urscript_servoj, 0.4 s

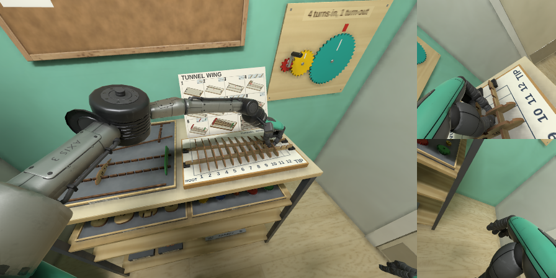R joints 84 111 -125 123 -163 17 -118, 301 -432 711, 0 0 -100, 100 0 0, 96, tips 15 -12 123, 21 106 124, 4 106 125, -13 107 122, -28 104 102. L joints 103 12 -108 64 115 -33 -18, 624 -95 901, 6 -13 -99, -50 85 -14, 0, tips 15 -37 125, 16 -57 126, 6 -44 64, -10 -43 57, -21 -41 52. Torso joints 218. Base. Head 15 30. Camera 156 24 1279, 74 23 -63, 26 -96 -4
servoj([1.4731, 1.9414, -2.1852, 2.1404, -2.8448, 0.2947, -2.0682]) # right
rq_move(0) # right
set_thumb([0.015, -0.012, 0.123]) # right
set_index([0.021, 0.106, 0.124]) # right
set_middle([0.004, 0.106, 0.125]) # right
set_ring([-0.013, 0.107, 0.122]) # right
set_little([-0.028, 0.104, 0.102]) # right
servoj([1.8042, 0.2110, -1.8807, 1.1210, 2.0112, -0.5754, -0.3114]) # left
rq_move(255) # left
set_thumb([0.015, -0.037, 0.125]) # left
set_index([0.016, -0.057, 0.126]) # left
set_middle([0.006, -0.044, 0.064]) # left
set_ring([-0.010, -0.043, 0.057]) # left
set_little([-0.021, -0.041, 0.052]) # left
set_torso([0.218])
set_base([0.000, 0.000, 0.0000])
set_head([0.2697, 0.5312])

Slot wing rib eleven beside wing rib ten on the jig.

rq_move(244) # left
set_thumb([0.015, -0.033, 0.125]) # left
set_index([0.015, -0.061, 0.126]) # left
set_middle([0.006, -0.043, 0.069]) # left
set_ring([-0.010, -0.041, 0.063]) # left
set_little([-0.021, -0.040, 0.058]) # left
set_base([0.000, 0.000, 0.0001])
